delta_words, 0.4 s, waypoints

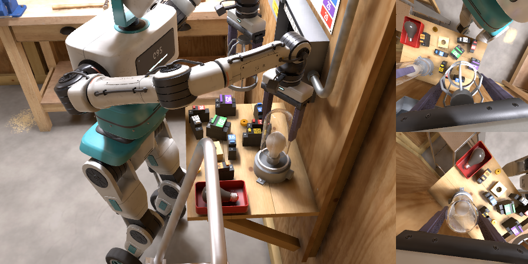R 219 719 775, -1 100 0, -68 -1 73, 84. L 130 650 1001, 0 100 0, -50 0 86, 106. Base. Camera 902, -1 69 73, 100 2 0

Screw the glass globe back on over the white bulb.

R down 39 near 1 ccw 4 close 11 L right 0 close 12 B500500500
